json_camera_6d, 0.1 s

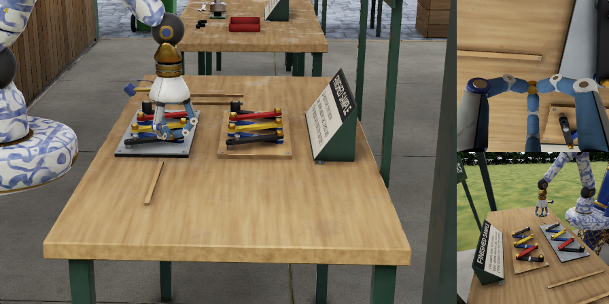R -134 -34 1766, 0 94 33, 48 -29 83, 13, tips 0 -15 132, 13 7 132, -11 7 132. Base. Camera 1491, 0 -94 -34
{"arm": {"position": [-0.134, -0.034, 1.766], "rotation": [-0.877, -0.157, 0.455, 0.481, -0.289, 0.828], "gripper": 0.013, "thumb": [0.000, -0.015, 0.132], "index": [0.013, 0.007, 0.132], "middle": [-0.011, 0.007, 0.132]}, "base": [0.000, 0.000, 0.000]}

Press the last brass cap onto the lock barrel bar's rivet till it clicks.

{"arm": {"position": [-0.130, -0.053, 1.816], "rotation": [-0.877, -0.160, 0.452, 0.480, -0.294, 0.826], "gripper": 0.000, "thumb": [0.000, 0.003, 0.118], "index": [-0.012, -0.007, 0.106], "middle": [0.013, -0.006, 0.108]}, "base": [0.000, 0.000, 0.000]}
